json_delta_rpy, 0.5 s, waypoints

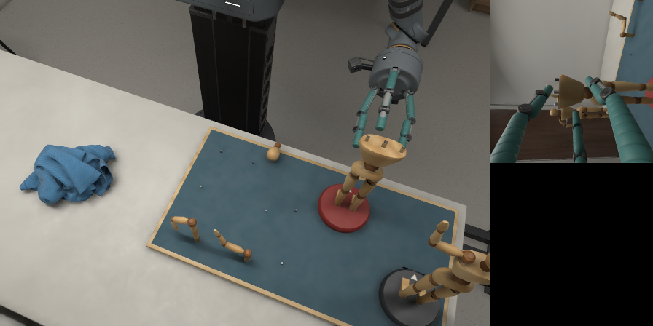R 339 486 295, 100 1 -6, -3 -72 -70, 79. Base. Camera 800 379 891, -46 -17 -87, -36 93 1

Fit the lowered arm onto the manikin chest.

{"arm": {"position": {"x": 9.7, "y": -82.4, "z": 10.8}, "rotation": {"roll": -18.7, "pitch": 14.6, "yaw": -6.0}, "grip": 0.54}}
